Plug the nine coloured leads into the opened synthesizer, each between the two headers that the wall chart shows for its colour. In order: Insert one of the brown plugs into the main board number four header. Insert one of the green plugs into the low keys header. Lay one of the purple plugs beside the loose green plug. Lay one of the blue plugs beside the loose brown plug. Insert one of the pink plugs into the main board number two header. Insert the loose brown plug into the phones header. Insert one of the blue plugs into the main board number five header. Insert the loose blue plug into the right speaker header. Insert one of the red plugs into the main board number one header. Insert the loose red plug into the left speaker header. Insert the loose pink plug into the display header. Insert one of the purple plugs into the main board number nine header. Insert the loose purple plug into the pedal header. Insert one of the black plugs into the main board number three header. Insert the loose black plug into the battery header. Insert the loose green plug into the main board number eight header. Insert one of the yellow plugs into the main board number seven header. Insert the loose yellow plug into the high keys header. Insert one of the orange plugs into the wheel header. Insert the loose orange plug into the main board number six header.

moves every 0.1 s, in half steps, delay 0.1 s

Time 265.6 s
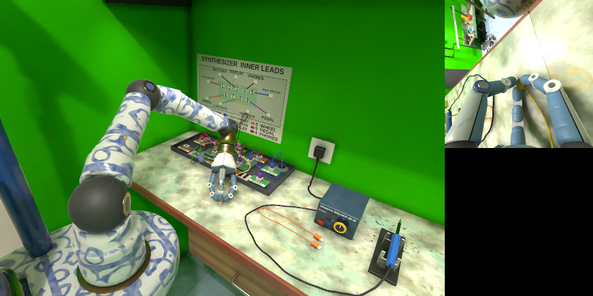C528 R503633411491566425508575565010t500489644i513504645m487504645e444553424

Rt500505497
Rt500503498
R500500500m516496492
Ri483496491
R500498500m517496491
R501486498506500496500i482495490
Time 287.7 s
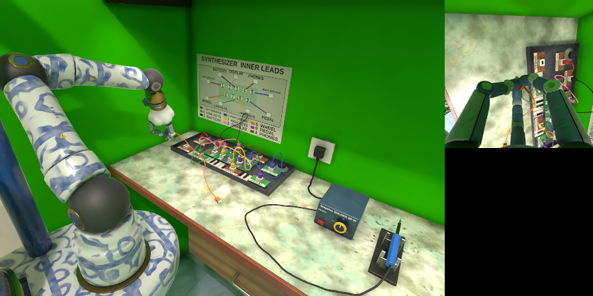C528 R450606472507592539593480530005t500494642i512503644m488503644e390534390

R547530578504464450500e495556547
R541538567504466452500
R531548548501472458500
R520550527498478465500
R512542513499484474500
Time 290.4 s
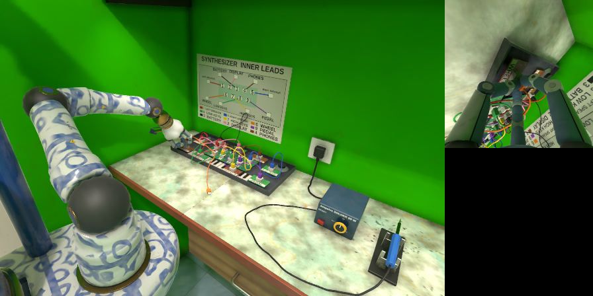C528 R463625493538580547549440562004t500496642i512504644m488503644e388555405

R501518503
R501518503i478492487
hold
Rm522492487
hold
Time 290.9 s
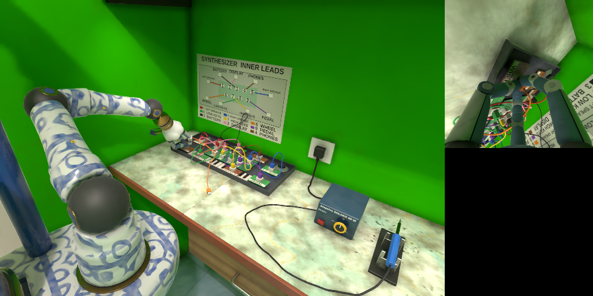C528 R463626493538580547549439562003t500496641i512503644m488503644e388555405

Rt500504498i483494491m517494491
R500504500t500501499i494498497m506498497
R500500500t500499500i501500500m499500500
R500500500500500500500t500499500i501501500m499500500
Rt500498500i501501500m499501500
Rt500498500i501501500m499501500
Rt500497500i502502500m498502500
hold
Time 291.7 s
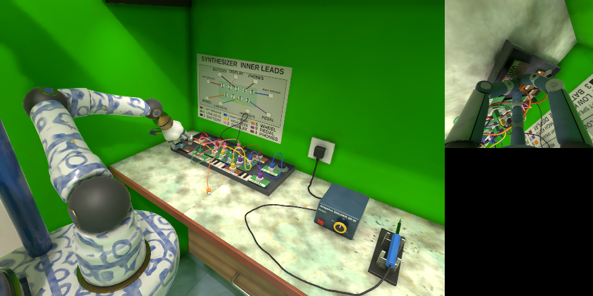C528 R463626493538580547549440563009t500494641i515504644m485504645e388555405

R500500500t500498501i501501500m499501500
Rt500493503i500502501m499502501
R498498499t500492503i500502501
R492490493t500491504m500502501
R484480485t500494503i501501501m499502501
R472472485t500496502i501502501m499502501
R462466492i501502501m499502501
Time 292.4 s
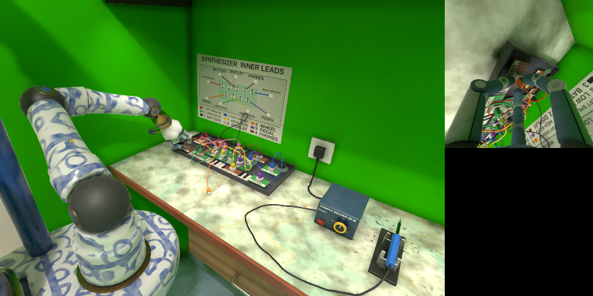C528 R461624492538580547549440562019t500483645i516508645m484508646e386553403

R473456498494498500500t500498501
R492446499487494501500e505490498
R507432494478490502500
R515424484469488503500i501501500
R527438463464484505500
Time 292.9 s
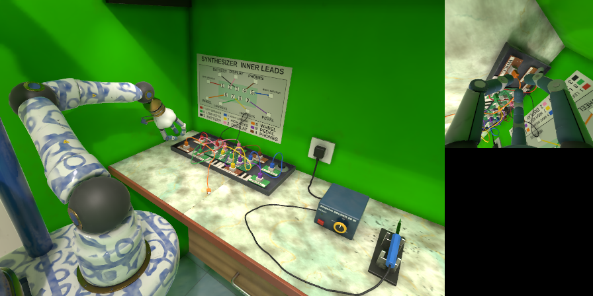C528 R456611490535584542547446570023t500480647i517509646m483509647e386550399

R541462445461482506500
R548482433460480508500e549466517
R550496427458480509500e550474519
R553504424458480509500e552480522
R554510420459480512500t500501500i498499500m501500500e549486523
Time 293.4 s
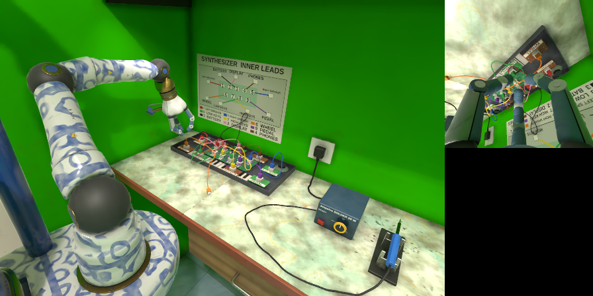C528 R466602474525596515536477591024t500480647i518510646m483509647e398539403

R555514418459480512500t500504498i496498498m504498498e548492525
R556518417457480511500t500501500i499499500m501500500e548498525
R555520418457480511500t500503498i496498498m504498498e547504527
R553522420459480512500t500507497i492495496m509495496e542512529
R551524423459480512500t500499501i501500501m499501501
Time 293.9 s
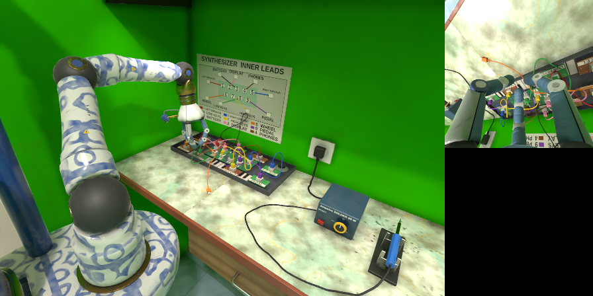C528 R480606452515597482518515597019t500483646i515509645m485509646e411537408

R547528428459480512500m496502502
R541534439461482513500i505503503
R531540452463484512500
R520542471470486512500
R509542488476488512500e521544529
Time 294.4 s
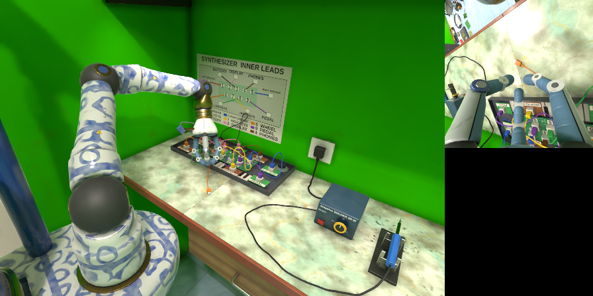C528 R491614433510587451498550587020t500482647i516509646m485509646e421543417

R503532497486494509500e513536522
R500522500492496505500
hold
R500502500
hold
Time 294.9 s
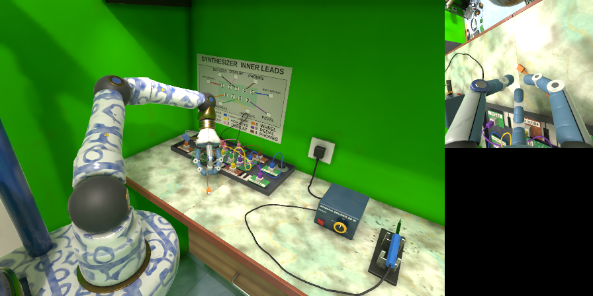C528 R492621431508580440489560579021t500482647i516509646m484509646e424550422

hold
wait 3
R499506491494500500500
R499514480488498498500
R500522472484498496500
R498526467482496497500
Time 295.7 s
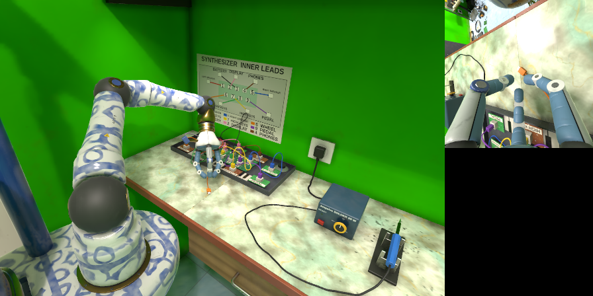C528 R492623429509576436489565576021t500482647i516509646m484509646e424552422

R498528471482496497500
R499526480484498498500
R501520487488498498500
R501516492492498499500
R500512496
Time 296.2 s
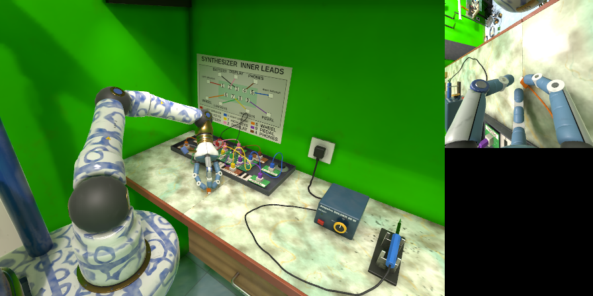C528 R492629423513566426489575566021t500482647i516509646m484509646e422559425

R501510498498500499500
R500508500
R500506500
hold
hold
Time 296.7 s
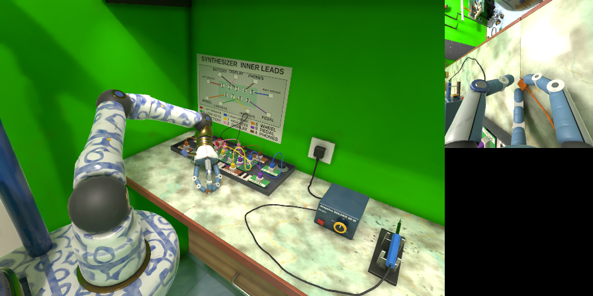C528 R492632422513565425489576564020t500482647i516509646m484509646e422561425

R497504501t500503500i498499500m502499500
R497508503502500501500t500505500i496498500m504498500
R497508503t500505500
R497508501t500504500i496500501m504500501
Rt500502499i497502499m503502499
Rt500505497i492499496m508500496
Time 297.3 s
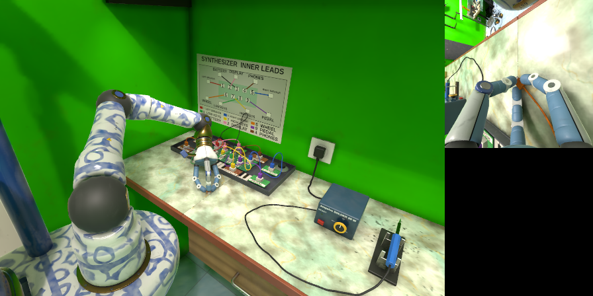C528 R492633423513566426489575565011t500488647i513503646m486503646e422562425

Rt500509494i486497492m514497492
Rt500510494i484495491m517495491
R501502498i484495491
Ri484496491
Rt500504498i483496491
hold
R501498498m517496491
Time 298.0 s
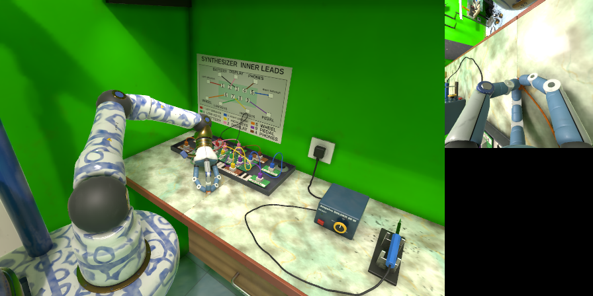C528 R492633423513566426489575565005t500494643i512502644m488502644e422562425

R501484498505500498500t500505497i482496490e490490494
R500466500511502494500m518496490e482476486
R499444504520506488500e478456479
R501430509527508487500t500504498e477438470
R501430524534512485500e483438468
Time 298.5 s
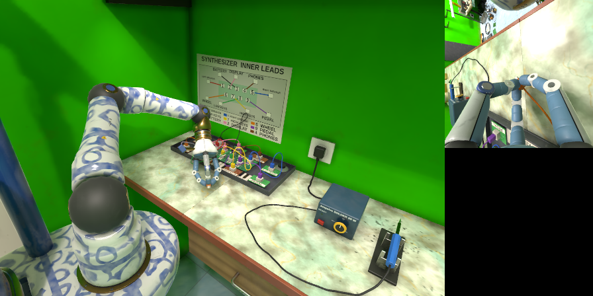C528 R492624424515573433495568573004t500494642i512502644m488502644e419556423

R503440542541514484500e486448469
R504452557543516484500
R505464564543518484500i481496490m519496490
R505472571543518484500
R504478572544516485500
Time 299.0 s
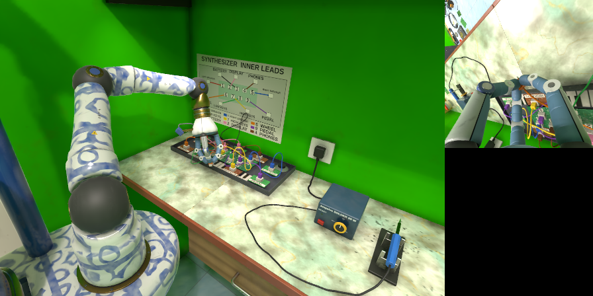C528 R493612438520590462515536592004t500494642i512502644m488502644e415543415

R504480572546516486500
R503484574546516488500e485494490
R505486575546516488500
R505486575546516488500
R505488575546516488500t500503499
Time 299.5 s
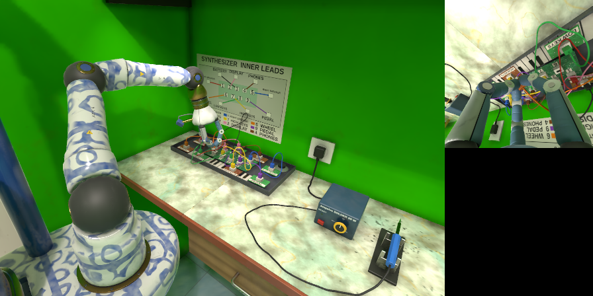C528 R494607459528596497532493595004t500495642i512502644m488502644e412540412

R508492574547516490500
R509502572548516493500m520497489
R510512562547516495500e490504498
R511532545545514496500i480496489e491502496
R507548526541512499500e495492492
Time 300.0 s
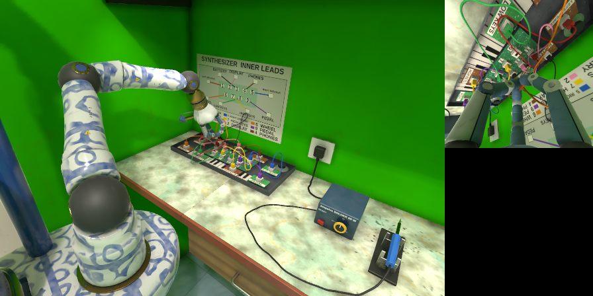C528 R497607479537588531544454577004t500495643i512503645m488503645e410540411

R503554510535510498500e502486490
R503552499526508499500e509482493
R500542494517504500500e510488495
R500528496509502499500t500502499e507494498
R497520497504500500500e504500501
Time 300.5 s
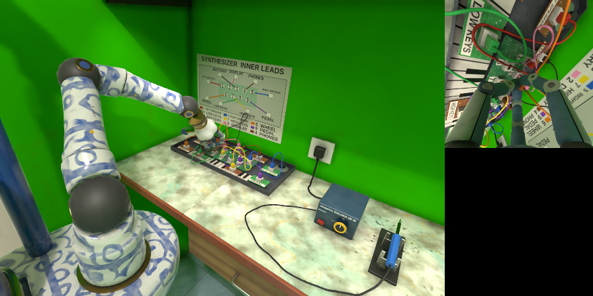C528 R498619481540578549549437560004t500495643i512503645m488503645e411538409

R494516500502500501500e499502502
R491512501i479497489
R487508501
R491506501
hold
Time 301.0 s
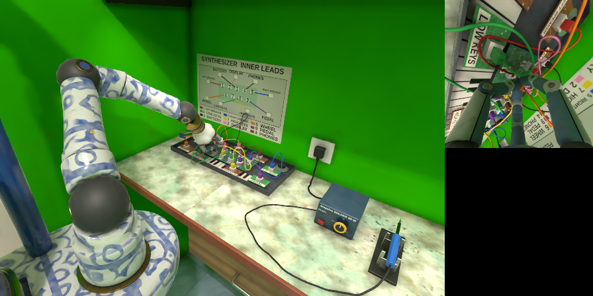C528 R495622482540577550549436559004t500495643i512503645m488503645e410538409

R500500500
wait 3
Rt500501499
Rm521497488
Ri479497488
hold
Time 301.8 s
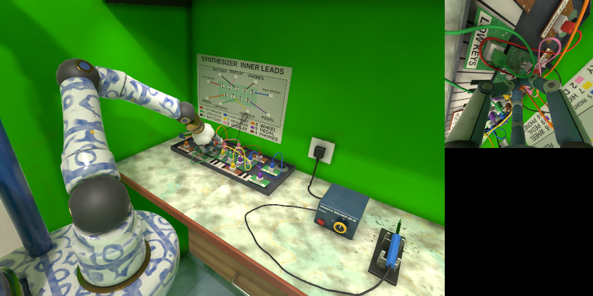C528 R495623482540577550549436559004t500494643i512503645m488503644e410538409

Rt500501500i479497489m520497489
hold
R497502501495500502500
R496506500492500505500i479497488m521497488
R500508500494500504500
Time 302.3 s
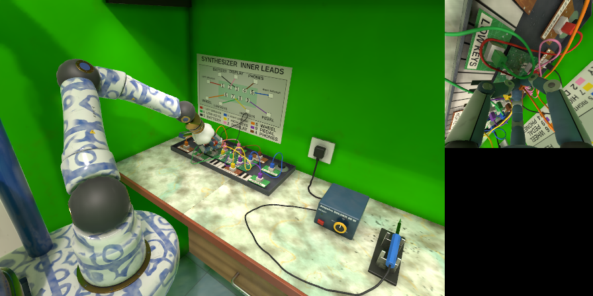C528 R495623482539579548549438561004t500494643i512503645m488503645e410538409

R504506500
R504504501
hold
hold
hold
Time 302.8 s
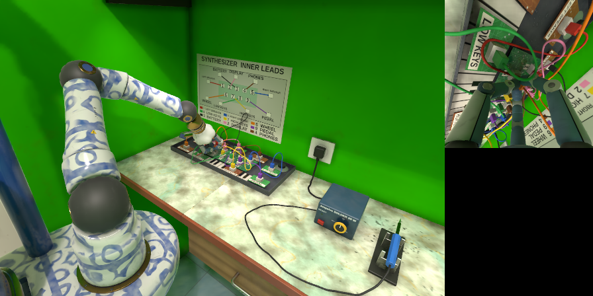C528 R495624482538580547550440562004t500494643i512503645m488503644e411539411

R500504500
R500508500
R500510500t501500500
R499512502
hold
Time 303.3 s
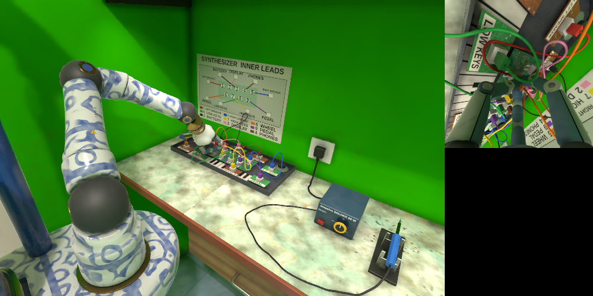C528 R495625482538580547550439562004t500495643i512503644m488503644e411539411

Rt500499501
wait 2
R502516501t500502499i474494484m525494484
R502522501t500503498i474493483m526493483
R503520503i475494485m525494485
Rt500509494i478491487m521491487
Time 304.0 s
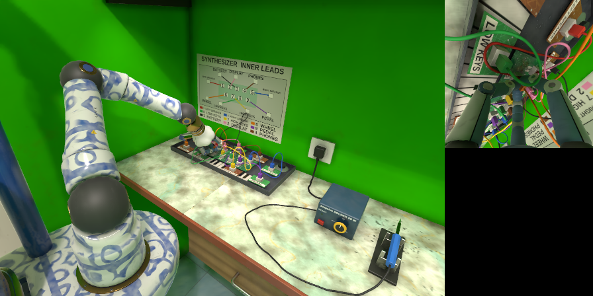C528 R495626481538579547550439562004t500496642i512504644m488504644e411540411

hold
hold
R502506501t500506497i480492489m520492489
R502500501500500500500t500498501i489497496m511497496
R502500501t500487504i501504501m499504501
Rt500484504i505507502m495507502
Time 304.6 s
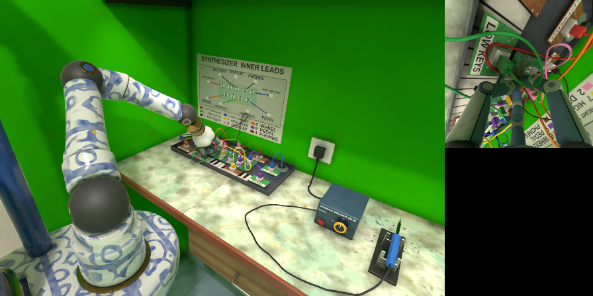C528 R495626482538579547550439562005t500495642i512503645m488503645e411540411

Rt500485504i506508502m494508502
Rt500484506i505507502m495507502
Rt500483507i502502501m498502501
R497504497t500481507
R492496488t500479508m501499500
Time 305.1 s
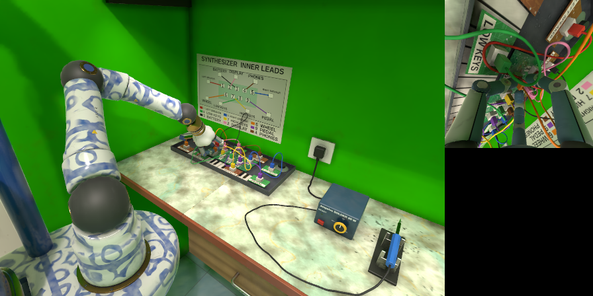C528 R495626482539579547550439561021t500488643i518511647m482511647e411539411

R488482480t500494502
R485474473t500498501
R489466474t500504499
R494458483t500506498i499499499e483482476
R498448493
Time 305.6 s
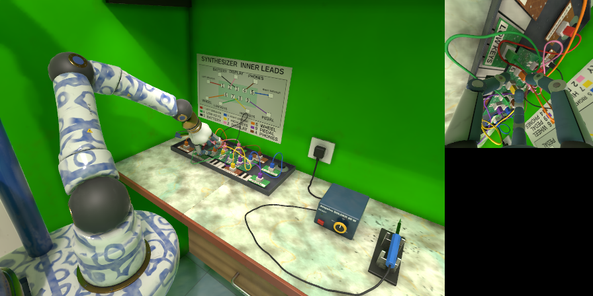C528 R492620476538579547550439562028t500476648i518511647m483510647e409534405

R499428497t500503499
R499410491500498500500e485478466
R500408461500492500500
R500422427498486499500t500498500i503501501m497501500
R501454397497480501500t500492500i508504501m493504500
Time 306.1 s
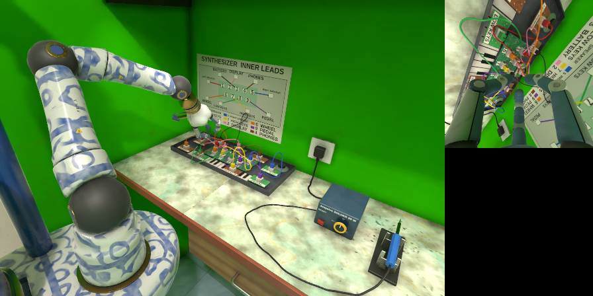C528 R492599470536579549547439564025t500479647i517510646m483510647e406527396

R499488380497476501500t500487500i512507500m488507500e536424396
R500510373496476500500t500484500i515509500m485508500
R499520375496476500500t500487500i512507500m488507500
R497522392495478502500
R498520411495482502500
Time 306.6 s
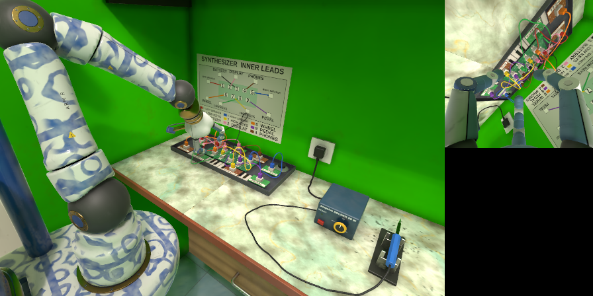C528 R491598438525580554533441573062t500461647i533519647m467519647e415508368

R499512435496488500500
R500508455497492501500
R500504477
hold
hold
